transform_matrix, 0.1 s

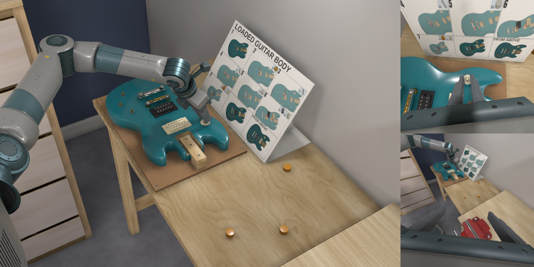R 551 -69 368, 14 73 -67, 98 -21 -3, 128. L 541 685 84, 32 28 -91, 65 -76 0, 18. Base. Camera 491 -440 1101, 2 72 -70, 100 -4 -1
right matrix: 0.159 0.978 0.136 0.551 0.651 -0.207 0.730 -0.069 0.742 -0.027 -0.670 0.368; gripper: 0.128
left matrix: 0.686 0.654 0.320 0.541 0.593 -0.757 0.275 0.685 0.422 0.001 -0.906 0.084; gripper: 0.018
base: 0.000 0.000 0.000

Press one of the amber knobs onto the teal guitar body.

right matrix: 0.159 0.978 0.136 0.551 0.651 -0.207 0.730 -0.069 0.742 -0.028 -0.670 0.368
left matrix: 0.686 0.654 0.320 0.542 0.593 -0.757 0.276 0.684 0.422 0.001 -0.906 0.102
